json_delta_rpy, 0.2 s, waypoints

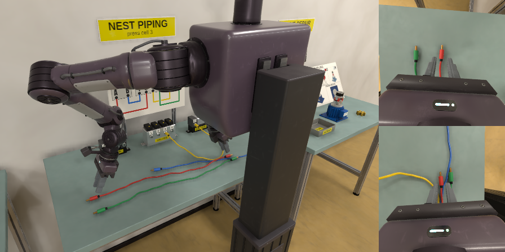R 302 -184 55, -8 -37 -93, -100 1 8, 19. L 351 393 52, 1 42 -91, 100 -3 0, 27. Base. Camera -472 514 702, 75 -48 -46, -54 -84 1

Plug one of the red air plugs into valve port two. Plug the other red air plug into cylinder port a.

{"right": {"position": {"x": 3.4, "y": -6.8, "z": -16.5}, "rotation": {"roll": 1.5, "pitch": 4.8, "yaw": -0.4}}, "left": {"position": {"x": -1.1, "y": 7.4, "z": -19.0}, "rotation": {"roll": 0.2, "pitch": -0.3, "yaw": -0.1}}, "base": {"forward": 0.1, "left": 0.0, "turn_left": 0.0}}
